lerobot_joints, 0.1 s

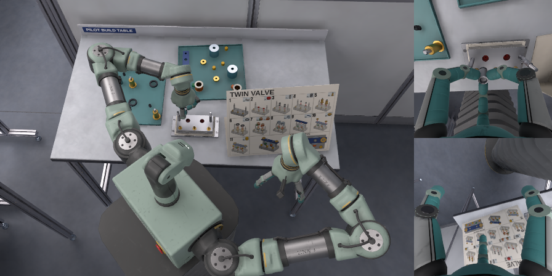R joints 104 37 -77 127 -111 124 140, 356 -141 289, 0 0 -100, 0 100 0, 142, tips 0 -82 147, 71 41 147, -71 41 147. L joints 96 77 -103 133 -125 101 9, 336 355 121, -1 0 -100, 96 -27 -1, 13, tips 0 15 132, 13 -7 132, -12 -7 132. Torso joints 441. Base. Camera -85 -329 1436, 28 36 -89, 77 -64 -2
{"right_j1.pos": 104.2, "right_j2.pos": 37.3, "right_j3.pos": -77.2, "right_j4.pos": 127.0, "right_j5.pos": -111.1, "right_j6.pos": 124.0, "right_j7.pos": 139.7, "right_grip.pos": 100, "right_thumb_x.pos": 0.0, "right_thumb_y.pos": -81.8, "right_thumb_z.pos": 146.7, "right_index_x.pos": 70.7, "right_index_y.pos": 40.8, "right_index_z.pos": 146.7, "right_middle_x.pos": -70.7, "right_middle_y.pos": 40.8, "right_middle_z.pos": 146.7, "left_j1.pos": 95.6, "left_j2.pos": 76.7, "left_j3.pos": -102.6, "left_j4.pos": 132.7, "left_j5.pos": -125.5, "left_j6.pos": 101.3, "left_j7.pos": 8.8, "left_grip.pos": 9, "left_thumb_x.pos": 0.0, "left_thumb_y.pos": 15.4, "left_thumb_z.pos": 131.8, "left_index_x.pos": 12.7, "left_index_y.pos": -6.6, "left_index_z.pos": 132.2, "left_middle_x.pos": -12.3, "left_middle_y.pos": -6.5, "left_middle_z.pos": 131.8, "t1.pos": 441.5, "forward.pos": 0.0, "left.pos": 0.0, "turn_left.pos": 0.0}

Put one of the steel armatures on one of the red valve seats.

{"right_j1.pos": 104.2, "right_j2.pos": 37.3, "right_j3.pos": -77.1, "right_j4.pos": 127.1, "right_j5.pos": -111.1, "right_j6.pos": 124.0, "right_j7.pos": 139.7, "right_grip.pos": 100, "right_thumb_x.pos": 0.0, "right_thumb_y.pos": -81.8, "right_thumb_z.pos": 146.7, "right_index_x.pos": 70.7, "right_index_y.pos": 40.8, "right_index_z.pos": 146.8, "right_middle_x.pos": -70.7, "right_middle_y.pos": 40.8, "right_middle_z.pos": 146.8, "left_j1.pos": 89.3, "left_j2.pos": 74.9, "left_j3.pos": -104.5, "left_j4.pos": 131.2, "left_j5.pos": -128.6, "left_j6.pos": 94.2, "left_j7.pos": 12.7, "left_grip.pos": 0, "left_thumb_x.pos": 0.0, "left_thumb_y.pos": 10.5, "left_thumb_z.pos": 129.1, "left_index_x.pos": 4.9, "left_index_y.pos": -2.1, "left_index_z.pos": 127.1, "left_middle_x.pos": -5.3, "left_middle_y.pos": -2.7, "left_middle_z.pos": 127.0, "t1.pos": 441.5, "forward.pos": 0.0, "left.pos": 0.0, "turn_left.pos": 0.0}
